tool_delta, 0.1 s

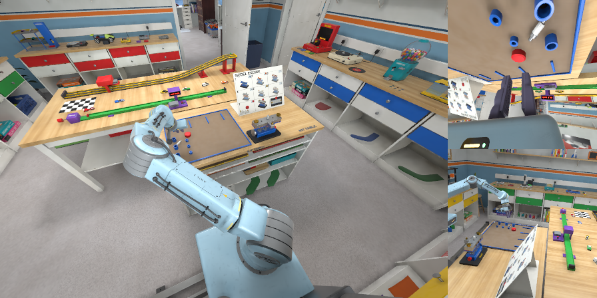R -266 580 656, 11 88 46, -98 17 -9, 18. Base. Camera 696, 0 75 66, 100 0 0

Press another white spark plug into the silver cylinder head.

R513524525509507541500 B500500500
